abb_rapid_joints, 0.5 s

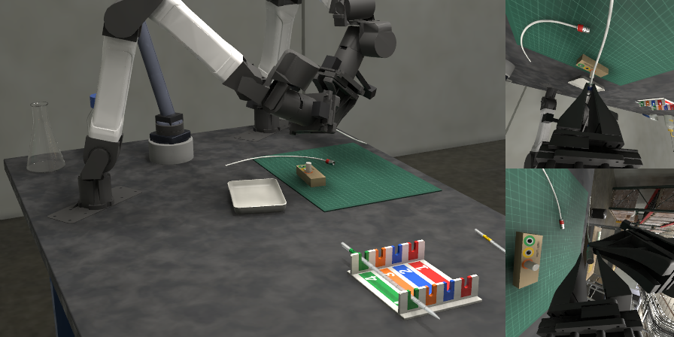R joints 35 13 120 -11 53 57, 346 65 111, 19 88 -43, -11 45 88, 23. L joints 23 14 95 66 54 -78, 358 105 101, -15 -57 -81, 97 -23 -2, 8. Camera 1194 -1382 581, -54 78 -32, 82 57 -2
T_ROB_R: MoveAbsJ [35.3,13.5,120.3,-11.2,52.5,56.8], vmax, fine, tool0;
T_ROB_R: g_MoveTo 23.3;
T_ROB_L: MoveAbsJ [22.6,13.8,94.5,65.8,54.1,-78.2], vmax, fine, tool0;
T_ROB_L: g_MoveTo 8.5;

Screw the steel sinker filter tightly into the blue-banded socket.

T_ROB_R: MoveAbsJ [40.4,8.7,119.4,-7.3,56.9,-3.8], vmax, fine, tool0;
T_ROB_L: g_MoveTo 0.0;
